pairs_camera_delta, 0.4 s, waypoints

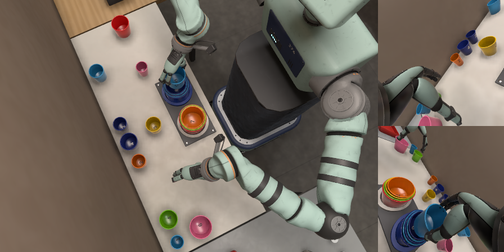R -46 -166 937, 1 22 98, -69 70 -15, 59, tips 13 1 105, 18 73 105, 3 73 105. L 6 145 891, 1 22 98, 97 -24 5, 81, tips 12 12 103, 18 -90 104, 3 -91 104. Base. Camera 1050, -1 -22 -98

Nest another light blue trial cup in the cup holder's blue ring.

R: position x=+0 y=+0 z=+0 rotation rx=+0.0 ry=+0.2 rz=+0.0 grip=-15 thumb thumb_x=+0 thumb_y=+12 thumb_z=+1 index index_x=-1 index_y=-7 index_z=+0 middle middle_x=+0 middle_y=-4 middle_z=-1 | L: position x=+28 y=+159 z=+2 rotation rx=-0.2 ry=-2.0 rz=-11.3 thumb thumb_x=+0 thumb_y=+0 thumb_z=+0 index index_x=+0 index_y=+0 index_z=+0 middle middle_x=+0 middle_y=+0 middle_z=+0 | base forward=+0 left=+0 turn_left=+0.0
